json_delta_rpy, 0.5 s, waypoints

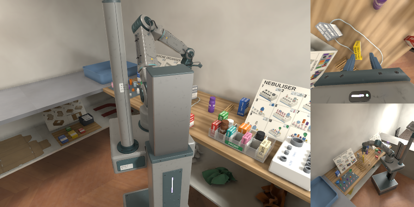R 425 -314 960, -1 0 -100, -96 27 0, 44. Base. Camera -677 177 1450, 86 -21 -46, -25 -97 -2

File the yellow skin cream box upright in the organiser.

{"arm": {"position": {"x": 22.0, "y": 3.4, "z": 1.5}, "rotation": {"roll": -0.1, "pitch": -0.2, "yaw": -2.4}}, "base": {"forward": -0.2, "left": 0.0, "turn_left": 0.0}}
